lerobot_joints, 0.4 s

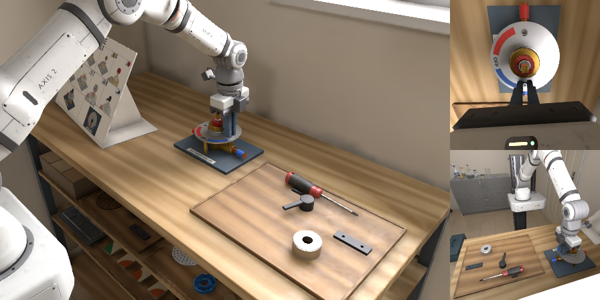R joints -3 52 75 0 53 88, 717 38 81, 1 1 -100, 100 8 1, 9. Torso joints 526. Base. Camera -15 -664 639, 61 60 -52, 70 -72 -1
{"j1.pos": -3.1, "j2.pos": 51.6, "j3.pos": 75.1, "j4.pos": 0.5, "j5.pos": 52.8, "j6.pos": 88.5, "grip.pos": 8, "t1.pos": 526.3, "forward.pos": 0.0, "left.pos": 0.0, "turn_left.pos": 0.0}

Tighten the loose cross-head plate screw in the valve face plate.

{"j1.pos": -3.0, "j2.pos": 51.6, "j3.pos": 75.3, "j4.pos": 0.1, "j5.pos": 52.4, "j6.pos": 142.4, "grip.pos": 0, "t1.pos": 526.3, "forward.pos": 0.1, "left.pos": 0.0, "turn_left.pos": 0.0}
